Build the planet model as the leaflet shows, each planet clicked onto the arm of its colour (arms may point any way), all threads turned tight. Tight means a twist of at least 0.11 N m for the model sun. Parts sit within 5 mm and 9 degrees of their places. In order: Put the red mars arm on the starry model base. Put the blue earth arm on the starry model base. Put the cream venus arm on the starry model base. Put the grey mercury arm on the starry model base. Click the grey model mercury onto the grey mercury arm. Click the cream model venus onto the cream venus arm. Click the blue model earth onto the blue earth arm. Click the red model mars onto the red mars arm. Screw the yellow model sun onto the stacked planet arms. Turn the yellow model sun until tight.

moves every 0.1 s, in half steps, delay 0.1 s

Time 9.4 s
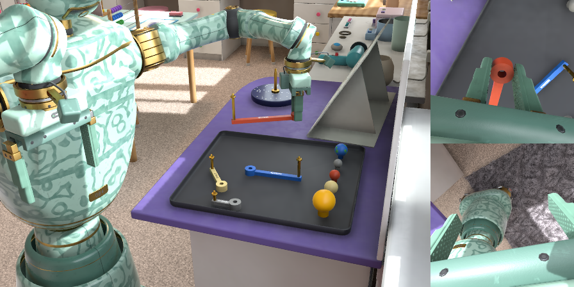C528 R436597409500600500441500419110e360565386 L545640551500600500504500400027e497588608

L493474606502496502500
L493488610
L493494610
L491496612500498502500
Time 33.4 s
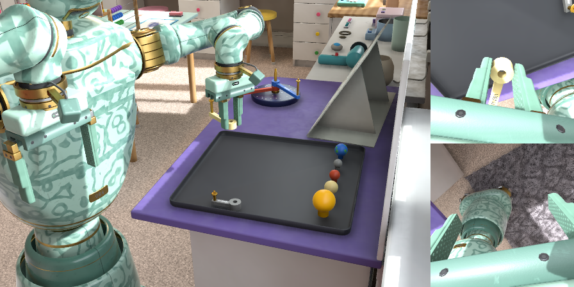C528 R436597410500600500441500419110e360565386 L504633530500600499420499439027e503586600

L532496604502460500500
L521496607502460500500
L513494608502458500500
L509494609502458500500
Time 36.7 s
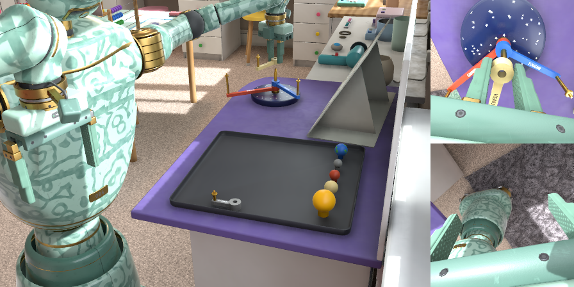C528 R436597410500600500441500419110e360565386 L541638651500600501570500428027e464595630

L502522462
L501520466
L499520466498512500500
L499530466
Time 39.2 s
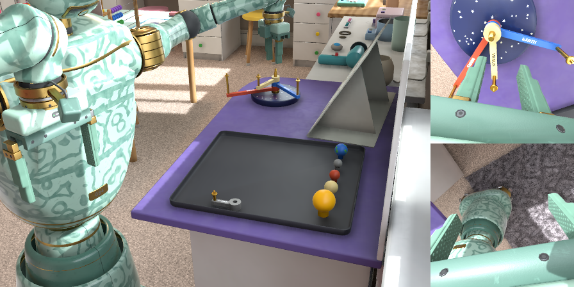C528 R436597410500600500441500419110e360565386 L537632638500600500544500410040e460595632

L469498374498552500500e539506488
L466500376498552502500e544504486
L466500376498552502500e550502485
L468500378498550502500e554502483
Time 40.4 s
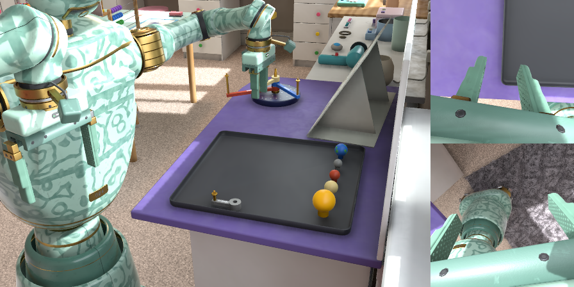C528 R436597410500600500441500419110e360565386 L521634567500600501442501418040e481593622

L466500380498548502500
L466500380498550502500
L466498380498550502500e572482429
L466498380498548502500e564480422
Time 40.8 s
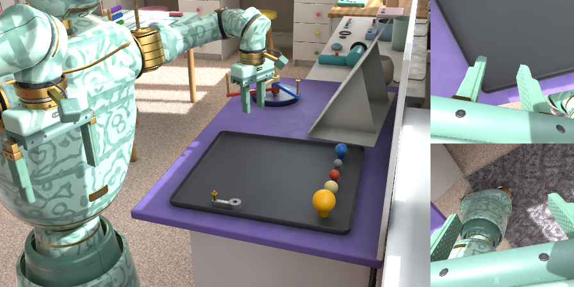C528 R436597410500600500441500419110e360565386 L515634543500600501417500444040e498588607

L466500380498548500500
L466502380498548500500
L466500380498548502500
L466500380498548502500
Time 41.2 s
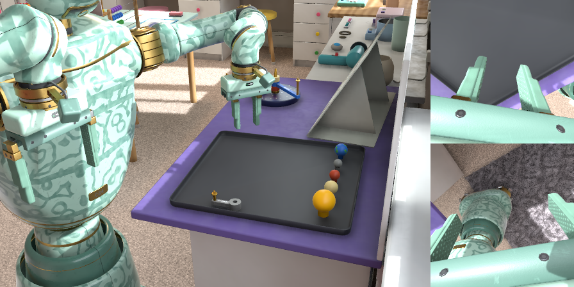C528 R436597410500600500441500419110e360564386 L511635523500600501404501471040e509584590

L466504380498548500500
L468518384498548500500
L469538392498548502500
L474558415498544502500
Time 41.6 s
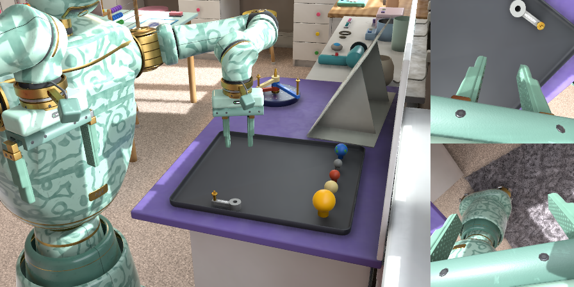C528 R436597410500600500441500419110e360564386 L504637497500600502400500510040e516584559

L482572444498536500500
L489570471496526500500
L493554485
L495532493
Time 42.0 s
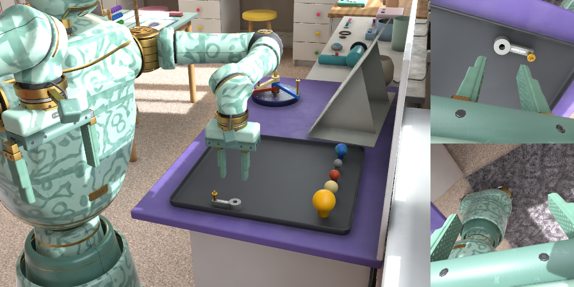C528 R436597410500600500441500419110e360565386 L502649487500600501405499532040e517593552

L494516495
hold
hold
hold
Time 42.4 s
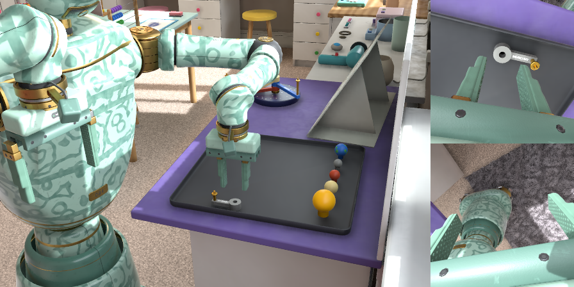C528 R436597410500600500441500419110e360565386 L502654487500600500405500533040e517596552

L494518495500492500497
L494538495500484500500
L494548497502480500500
L494544497500482500500
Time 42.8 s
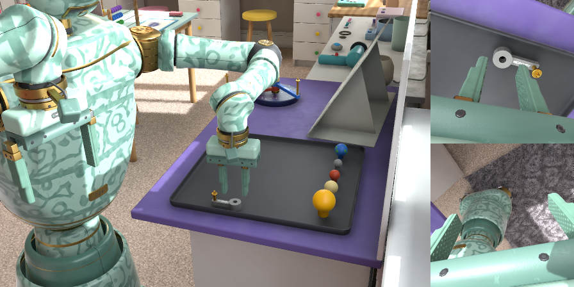C528 R436597410500600500441500419110e360565386 L502659487500600500403500525037e516598552

L492534497500488500500
L492522497
L494512497
hold
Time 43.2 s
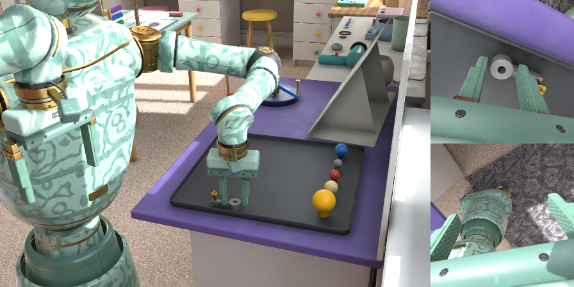C528 R436597410500600500441500419110e360565386 L502665487500600500402500518037e516603552

hold
hold
L496504496
L496506496
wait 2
L496506498500500500480
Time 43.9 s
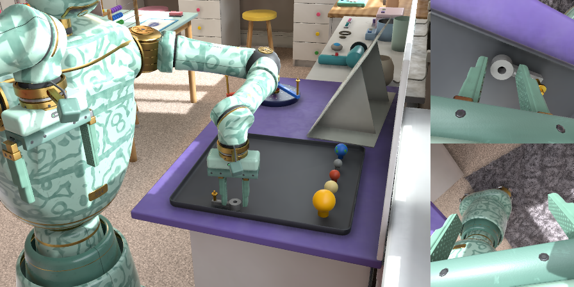C528 R436597410500600500441500419110e360565386 L502665487500600501402500518037e516603552

hold
hold
hold
L494496497
L494476497
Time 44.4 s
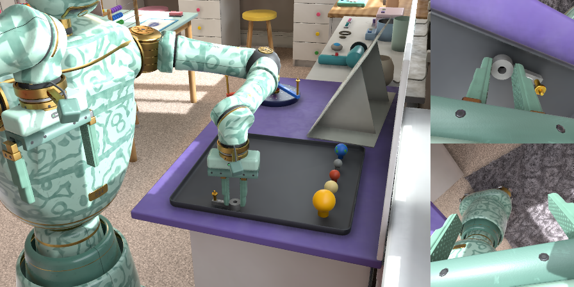C528 R436597410500600500441500419110e360565386 L502665487500600500402500518026e516603552

L494448495500496500500
L494422497500490500500
L496408504500482500500
L500398516500474500500
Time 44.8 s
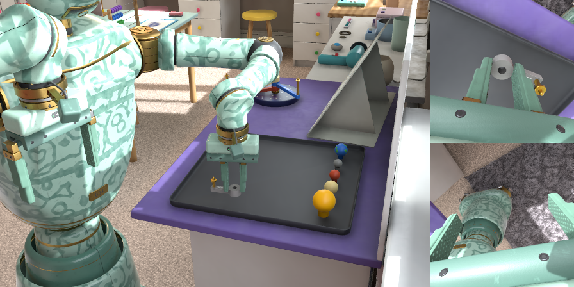C528 R436597410500600500441500419110e360565386 L502651488500600500401500511026e517592553

L504402537502470502500
L512418564502470502500
L518444584502470500500
L522470599502468500500
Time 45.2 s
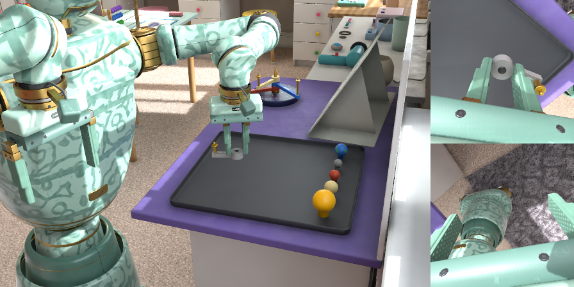C528 R436597410500600500441500419110e360565386 L506634500500600500401500489026e515580567

L523486605502468500500
L523494607502468500500
L521498605502470500500
L523498605502470500500
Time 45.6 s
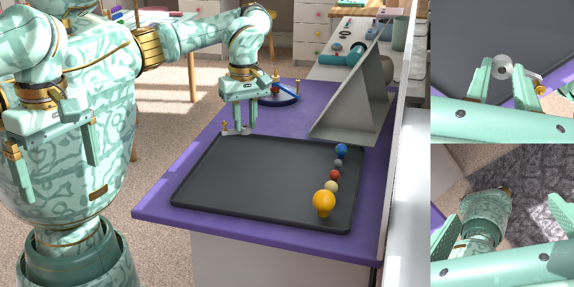C528 R436597410500600500441500419110e360565386 L511632523500600500406500467026e508582591

L523496605502468500500
L523496605502468502500
L523496607502468502500
L523496607502468500500
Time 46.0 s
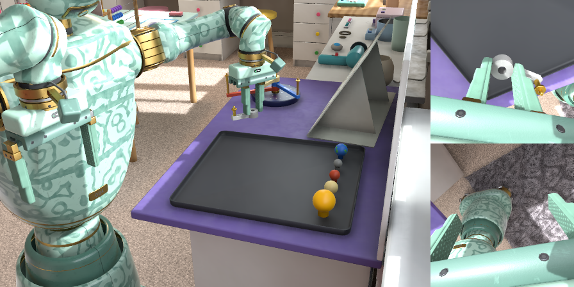C528 R436597410500600500441500419110e360565386 L517632543499600499414499449026e498587607

L523496609500468500500
L521496607500470500500
L523494609502468500500
L523494609502468500500
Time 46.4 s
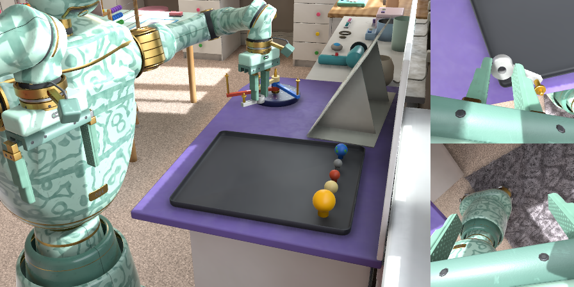C528 R436597410500600500441500419110e360565386 L522632566500600499428499431026e481592622

L525494609502468500500e460518522
L525496611500468500500e471518513
L523496609500470500500e481514508
L523496611502470500500e496508502
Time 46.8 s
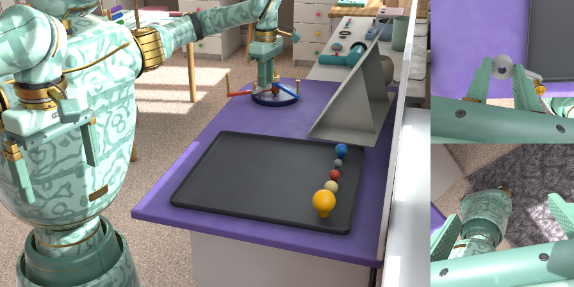C528 R436597410500600500441500419110e360565386 L529631592500600499448499415026e466596630

L523496611502468500500e506510497
L523498609500468500500
L523498605500468500500
L523498605500470498500
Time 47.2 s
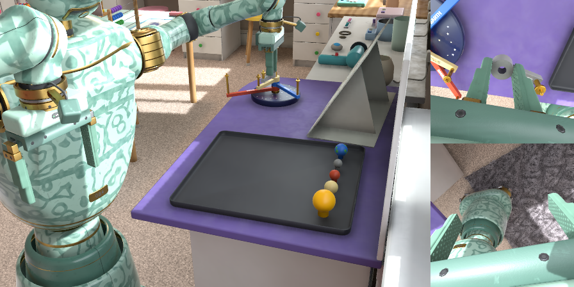C528 R436597410500600500441500419110e360565386 L535631612499600499466499406026e462597631

L522498603500472498500e556506480
L524496601502472498500e571506473
L523496589502472498500
L521496574502474498500
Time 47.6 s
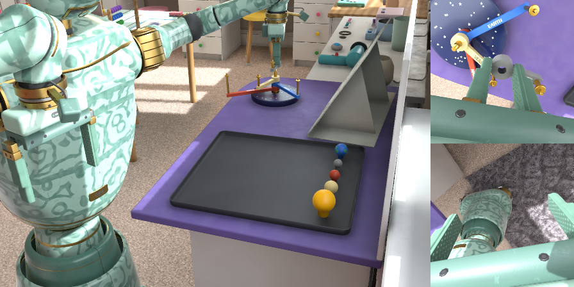C528 R436597410500600500441500419110e360565386 L541631635500600500487500401026e464597630

L515500552502478498500
L507506527502484498500
L502506502502492498500
L500498484
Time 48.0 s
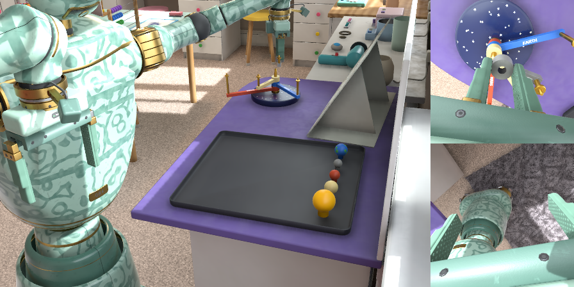C528 R436597410500600500441500419110e360565386 L544633649500600500507500400026e470596628

hold
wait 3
L502490464
L504490464
hold
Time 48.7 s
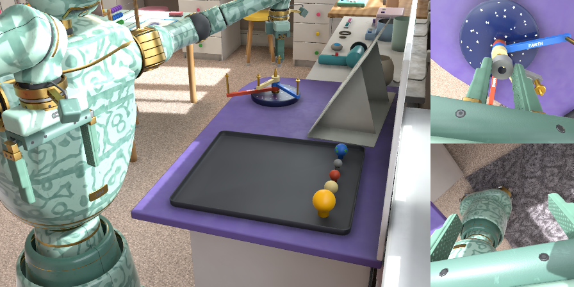C528 R436597410500600500441500419110e360565386 L544633650500600500508500400026e470596628

hold
hold
L490498465
L479506466
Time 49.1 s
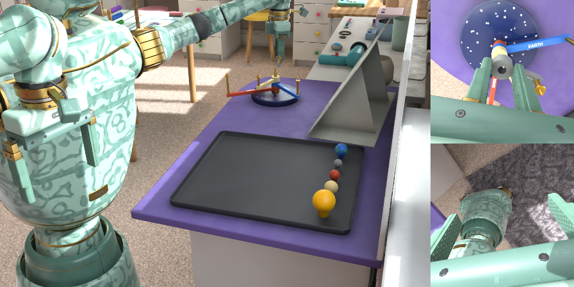C528 R436597410500600500441500419110e360565386 L544634650500600500508500400026e469597628

L481514466
L492516465
L499518466
L501518468
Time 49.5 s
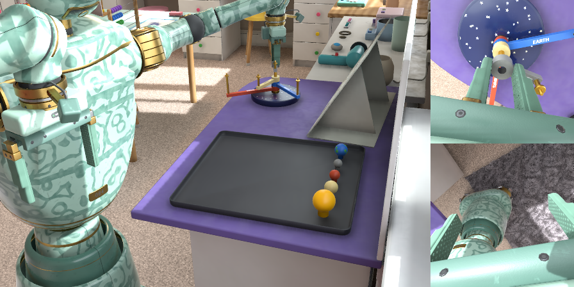C528 R436597410500600500441500419110e360565386 L541638650500600501508501400026e465598630

Re571472509 L499518470e559502476
L499520468498510500500
L499518466
L501516466
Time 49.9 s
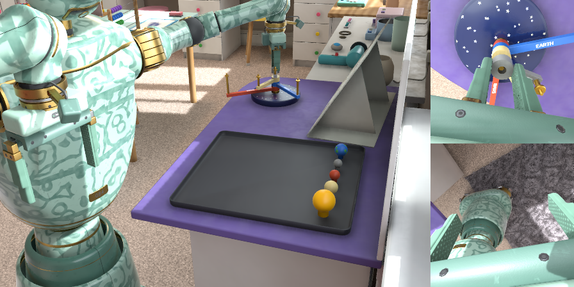C528 R436597410500600500441500419110e360565386 L541643650500600500508500400026e465600630

L500514464
L500508464
L500502464
hold
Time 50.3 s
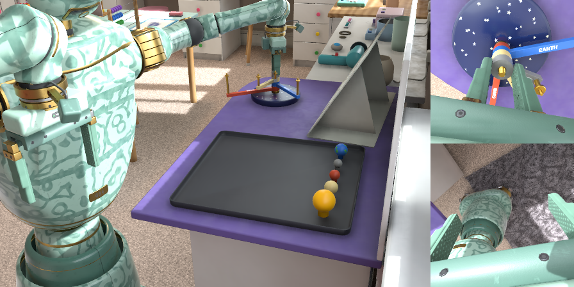C528 R436597410500600500441500419110e360565386 L541646650500600501509501400026e464600630

hold
L500498464498514500513
hold
hold
hold
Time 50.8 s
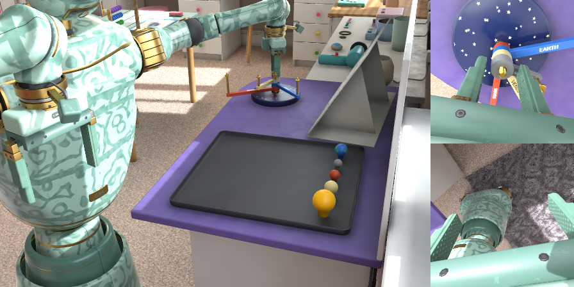C528 R436597410500600500441500419110e360565386 L541647650500600500508500400039e464600630

L502484464
L501464466500510498500
L503446454
L505438434
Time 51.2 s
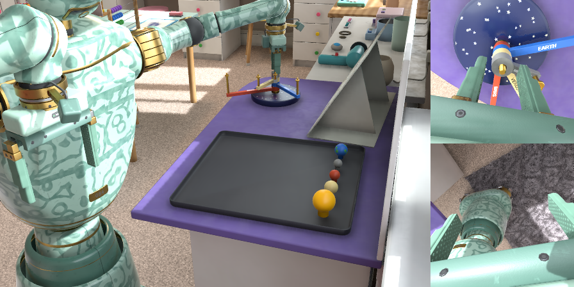C528 R436597410500600500441500419110e360565386 L541644650500600500508500400039e465599630

L511450409
L516476383e571488473
L520494367500510500500e572492469
L520498363e576488466
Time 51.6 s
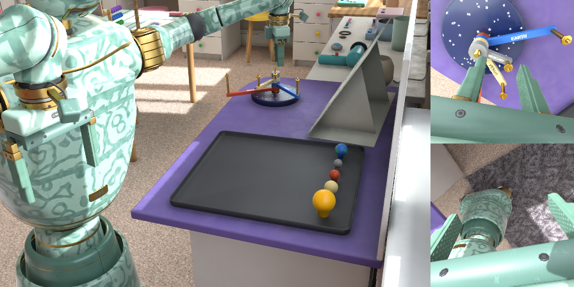C528 R436597410500600500441500419110e360564386 L544635635500600500508500400039e468597629

L518500367498508502500e576484464
L518500367e583482458
L517500369e583480454
L515500371
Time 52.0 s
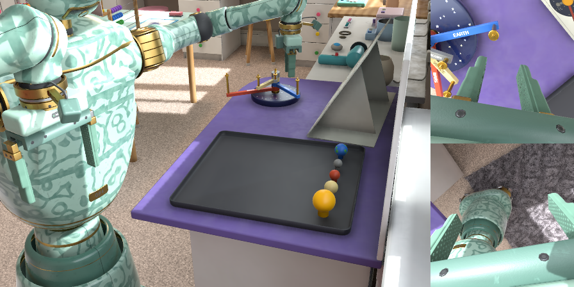C528 R436597410500600500441500419110e360565386 L550636611500600501506501400039e476595625

L515500373
L515500375498506502500
L515500377
L515502377
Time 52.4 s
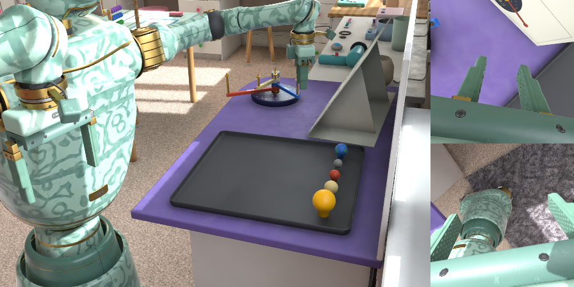C528 R436597410500600500441500419110e360565386 L555637590500600501505501400039e485592620

L516502381
L516502381500504500500
L516502383e574480409
L518502383
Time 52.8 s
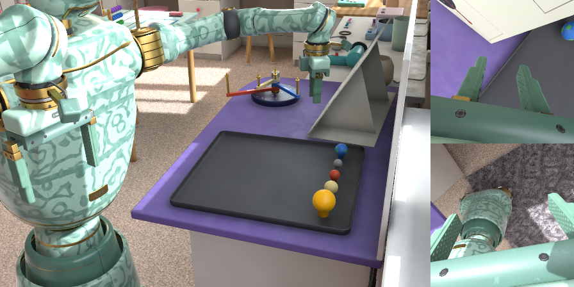C528 R436597410500600500441500419110e360565386 L561638563499600501503501400039e501587604

L520498383498502500500
L518502385
L517514389498504500500
L515532393
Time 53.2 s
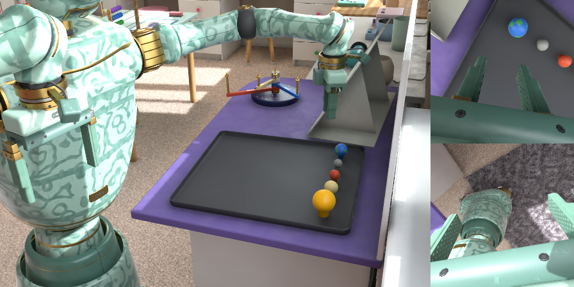C528 R436597410500600500441500419110e360565386 L567639539499600501502501400039e511584586

L509554410
L504568440500502500500
L499566472
L495552487498502498500
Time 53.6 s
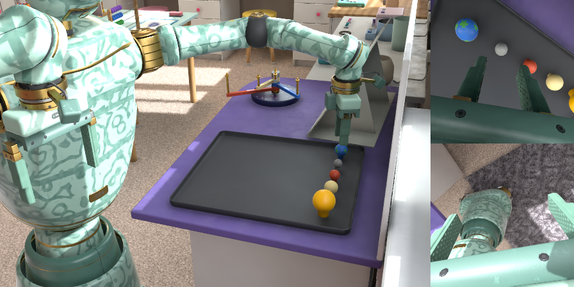C528 R436597409500600500441500419110e360565386 L570649524499600501500501400039e515587574

L492532495
L488512497
L486502495500504500500
hold
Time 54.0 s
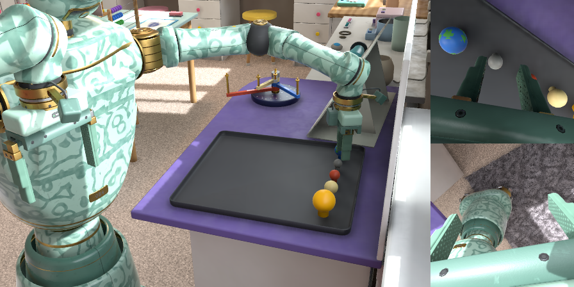C528 R436597410500600500441500419110e360565386 L571656523500600500501500400039e515590573

L485498492
hold
hold
L484498494
L484498496
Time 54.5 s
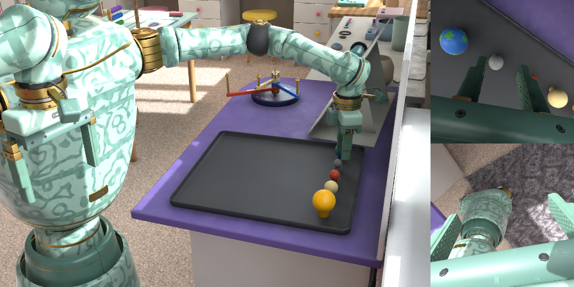C528 R436597410500600500441500419110e360565386 L571656524500600500501500400039e515590573

hold
hold
hold
L478512496500504500494
L472526501
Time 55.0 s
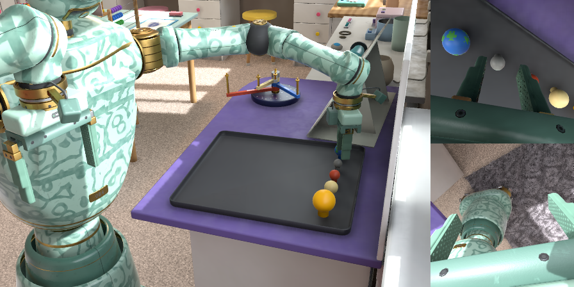C528 R436597410500600500441500419110e360565386 L571656524500600500501500400039e515591574

L474534499
L480534496
L484530494
L487518493
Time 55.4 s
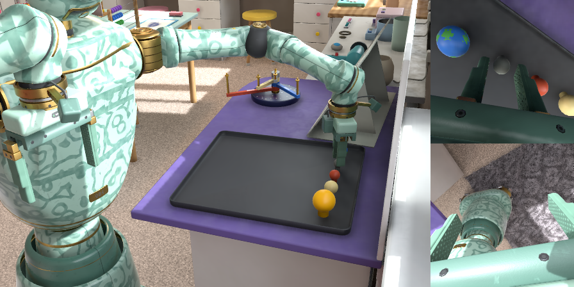C528 R436597410500600500441500419110e360565386 L569664525500600500500500400033e515594576

L487508493
hold
hold
hold
